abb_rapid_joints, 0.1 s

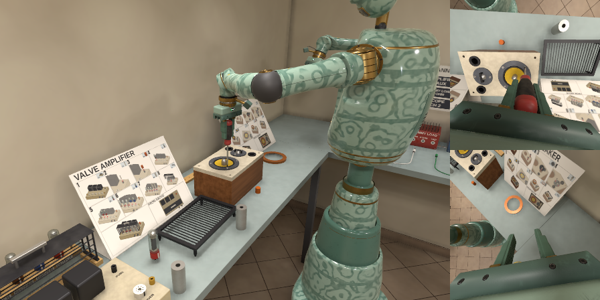R joints 53 86 -49 109 -100 85 -60, 405 -391 393, 24 38 -89, 83 -55 -1, 40. L joints 79 58 -86 98 113 -100 60, 454 330 293, 1 0 -100, 18 98 0, 29. Torso joints 498. Base. Camera -181 1318 735, 50 -77 -40, -84 -55 0
T_ROB_R: MoveAbsJ [52.7,85.9,-48.9,109.4,-100.5,84.7,-60.4], vmax, fine, tool0;
T_ROB_R: g_MoveTo 39.6;
T_ROB_L: MoveAbsJ [78.5,58.4,-86.4,98.2,112.7,-100.0,60.4], vmax, fine, tool0;
T_ROB_L: g_MoveTo 28.7;
Set_torso [498.1];
Set_base [0.0,0.0,0.0];

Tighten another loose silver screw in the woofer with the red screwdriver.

T_ROB_R: MoveAbsJ [52.8,85.9,-48.9,109.4,-100.5,84.7,-60.4], vmax, fine, tool0;
T_ROB_L: MoveAbsJ [76.3,58.6,-83.8,98.5,112.1,-101.0,31.3], vmax, fine, tool0;
T_ROB_L: g_MoveTo 0.5;
Set_base [0.0,0.1,0.0];
